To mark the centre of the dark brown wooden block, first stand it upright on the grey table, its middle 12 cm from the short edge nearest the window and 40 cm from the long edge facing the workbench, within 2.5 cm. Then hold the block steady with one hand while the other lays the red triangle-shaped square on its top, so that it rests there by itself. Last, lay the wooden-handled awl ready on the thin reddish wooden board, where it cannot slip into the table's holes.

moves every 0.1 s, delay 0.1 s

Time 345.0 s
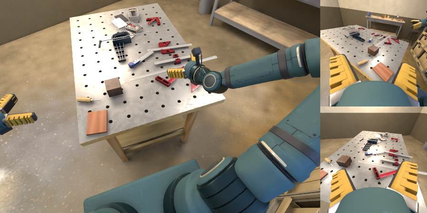C558 R521616377447530580580484559087e596543303 L379619327557522579580505441087e386540251

hold
L503502504499501502500
L507505510497502504500
L514509518494503507500
L520513525492504510500
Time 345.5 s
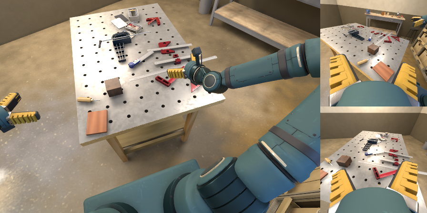C558 R521616377447530580580484559087e596543303 L382621331558529576578507438087e387540254

L524516530491505512500
L526517532489506513500
L526517533489506514500
L526517533489505514500
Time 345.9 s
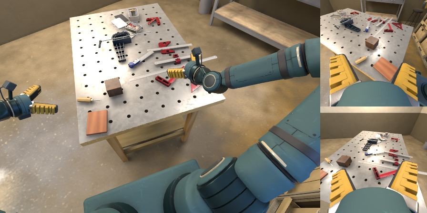C558 R521616377447530580580484559087e596543303 L393628344556550566571511431087e392540264

L526517533489505514500
L526517533489506514500
L525517532489506514500
L527517533489506514500
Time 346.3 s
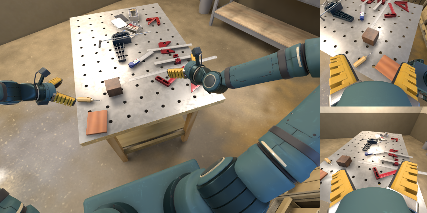C558 R521616377447530580580484558087e596543303 L404636358549571551562512423087e402541278

L526517533490505514500
L526517533490505514500
L526518533489506514500
L527517534489506514500
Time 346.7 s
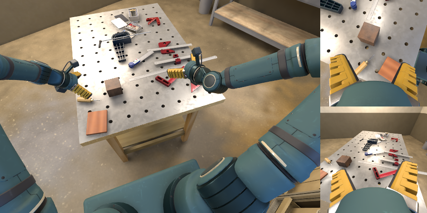C558 R521616377447530580580484558087e596543303 L415643372537586535553511416087e418546295

L527517534489506515500
L526517533489506515500
L525518531490505514500
L525520532490505514500
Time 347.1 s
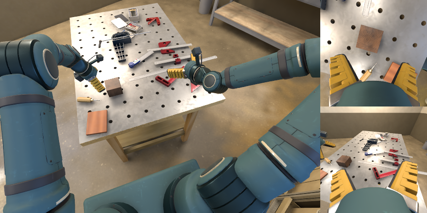C558 R521616377447530580580484558087e596543303 L426650387520596517543507410087e439559310

L520522527490505513500
L515526519490505512500
L508525510492504510500
L504521504495503507500
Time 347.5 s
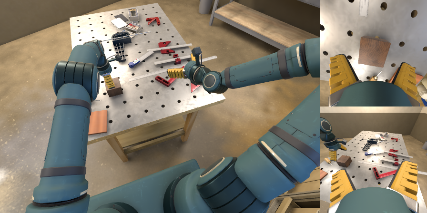C558 R521616377447530580580484559087e596543303 L433662396502600501535500406087e449581318

L501513501498502504500
hold
hold
L500501500
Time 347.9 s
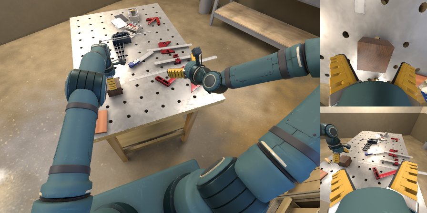C558 R521616377447530580580484559087e596543303 L433664396500600500534500406087e450585318

L499509499500501500500
L499517498500502500500
L499520499
L500517500
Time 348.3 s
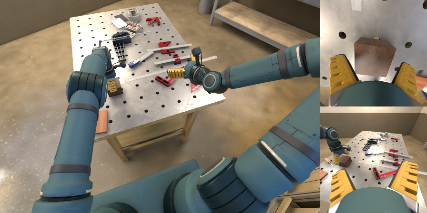C558 R521616377447530580580484559087e596543303 L433670395500600500532500405087e449589319

L500510500
hold
L500500500
L500500500500500500479
L500500500
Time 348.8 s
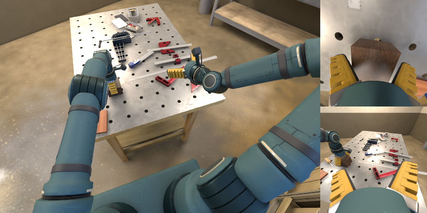C558 R521616377447530580580484559087e596543303 L433672396500600500532500405087e449591319

hold
hold
hold
hold
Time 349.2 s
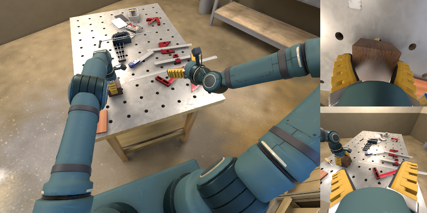C558 R521616377447530580580484559087e596543303 L433672396500600500532500405075e449590319

L500500500
L500496500
L500489500
L501481500
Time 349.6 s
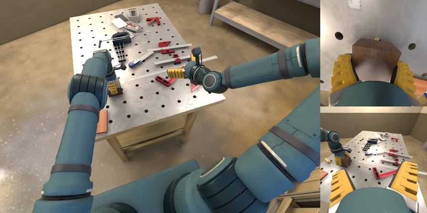C558 R521616377447530580580484559087e596543303 L433669395500600500532500405075e449589319

L501478500
L500481500
L499487500
L500493500
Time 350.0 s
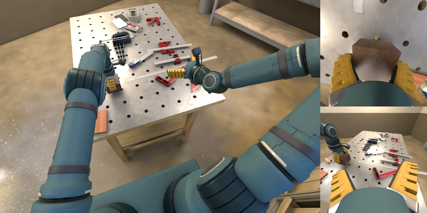C558 R521616377447530580580484559087e596543303 L433663395500600500532500405075e450583318

hold
hold
hold
R505505505498500499460 L509499496500499500500
R512512511495500498460 L521499492500498500500
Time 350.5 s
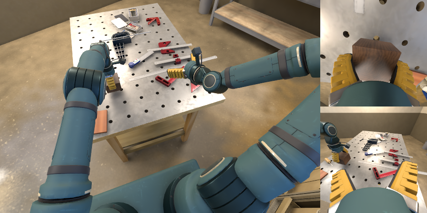C558 R521616377447530579579484559087e596543303 L433662395500600500532500405075e451582318

R520520518492499497460 L536498488500497500500
R525525524490499495500 L546498484499495500500
R528528527489500494460 L551498482500495500500
R529529529489500494480 L553499481500495500500e539482491
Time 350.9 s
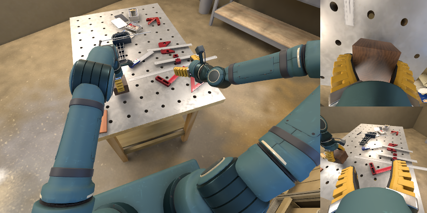C558 R531627388449545574578487561049e599549305 L453662388500600500538500408075e464572315

R530529528488499495500 L552498481500495500500e539486490
R531530529488499494500 L554499481499494500500
R530530528488500494500 L551499482499494500500
R528529529488500494500 L549502482500495500500
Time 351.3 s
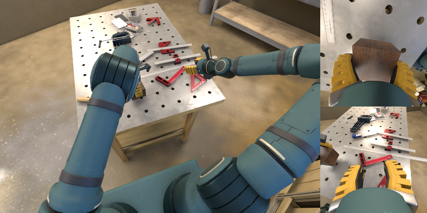C558 R544640400453561564576492564038e601559311 L475662380500600500546500411075e480567310

R529529529488500494500 L537512487500497500500
R530531529488500494500 L525522491500498500500
R528533528489500494500e493531522 L511524496
R523534526490499494500 L503518499
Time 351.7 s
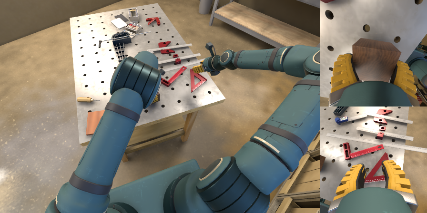C558 R556653413458575551575497566038e599571320 L487669376499600500549500413075e487570308

R516537519491500495500 L500509500500500499500
R508538514494500497500
R502532508497500498500 L500501500
R500522504 L500502500500500500510
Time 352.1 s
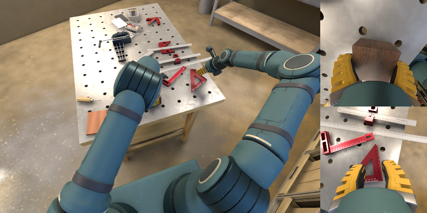C558 R561668419461581543575500566038e595584328 L487672376500600500549500413074e487572309

R498509501499500499500
hold
R500500500
hold
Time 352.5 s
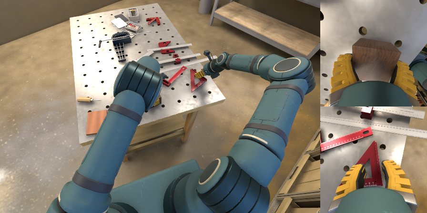C558 R560671420462582543575500567038e594585329 L487672376500600500549500413083e487572309

hold
hold
hold
R500502501 L498499499501500497500
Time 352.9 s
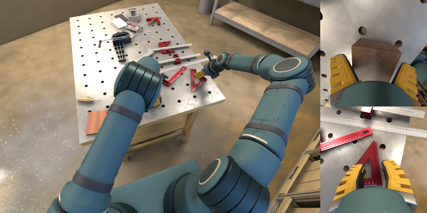C558 R560671420462582543575500566038e594585329 L487672376500600500549500413087e487572309

R500504501 L497498498503500494500
R500506500 L494496498506500490500
R500507499 L494496497507500488500
R500508499 L493495496508500486500
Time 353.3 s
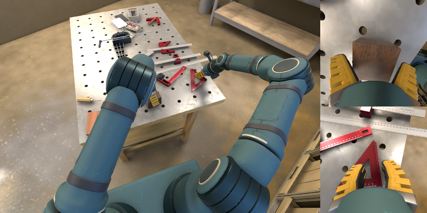C558 R560673420462582543575500566038e594587330 L485671375513599507549500413087e478565310

R500508500 L492495495508500484500
R500506500 L492495496509500484500
R500505500 L493497496509500484500
R500505500 L495501496509500484500
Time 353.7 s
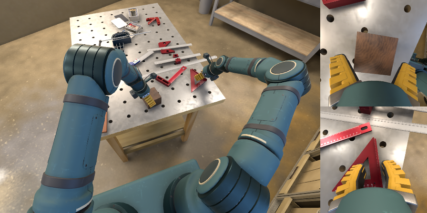C558 R560676420462582543575500566038e594589330 L482669373535592520549500413087e456559311

R500506500 L495504498508500484500
R499505501 L496506499508500485500
R500505500 L497506499507500486500
R500503500 L498504499506500489500
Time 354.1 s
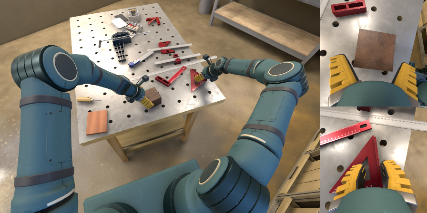C558 R560678420462582543575500566038e593591330 L481671373551581529549500413087e430567311

R501503500 L499503499504500493500
hold
L500501500
R500502500 L500500501500500499500
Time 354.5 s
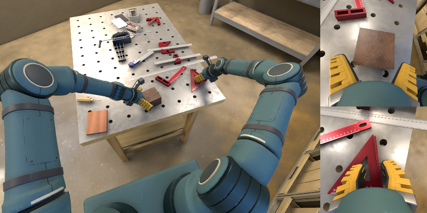C558 R560679420462582543575500566038e593591330 L480672372558575533549500413087e422571310

R500502500500500500490 L500500501500500499479
R500502500500500500490 L500501500
R500502500500500500490
hold
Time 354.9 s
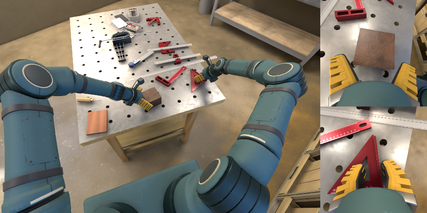C558 R560678420462582543575500566038e593591330 L480672372558574533549500413087e421572310

hold
R500502500500500500490
R501502501500500500490
R501502501500500500490
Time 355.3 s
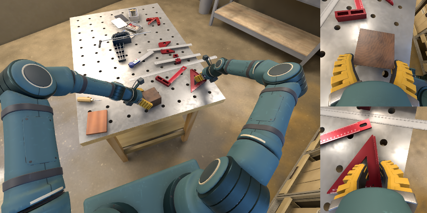C558 R560678420462582543575500566026e593591330 L480671372558574533549500413074e421572310

R500502501500500500490
R500503500500500500490
R500501500500500500490
R500494500500500500490e502497499
